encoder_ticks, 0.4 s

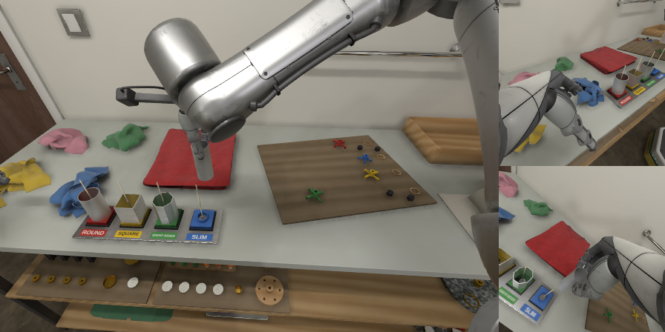R joints 120 48 -100 130 75 -76 118, 564 -23 248, 2 0 -100, 99 -17 2, 31, tips 14 25 134, 25 72 135, 6 73 135, -12 47 60. L joints 42 64 -7 70 103 -92 -14, 639 491 146, -26 -43 -87, -85 53 0, 104, tips 9 10 133, 25 -112 135, 7 -113 135, -11 -113 131. Torso joints 629. Base. Head -15 40. Camera 138 -19 537, 74 -20 -64, -26 -97 0
3418,2598,913,3522,2897,1182,3396,31,14,25,134,25,72,135,6,73,135,-12,47,60,2522,2776,1967,2850,3224,997,1886,104,9,10,133,25,-112,135,7,-113,135,-11,-113,131,629,0,0,2048,1879,2501

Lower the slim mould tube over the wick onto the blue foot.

3427,2561,931,3518,2917,1168,3426,17,13,36,132,25,67,134,6,67,133,-11,46,60,2521,2776,1967,2851,3225,998,1888,104,9,10,133,25,-112,135,7,-113,135,-11,-113,131,628,0,0,2048,1879,2501
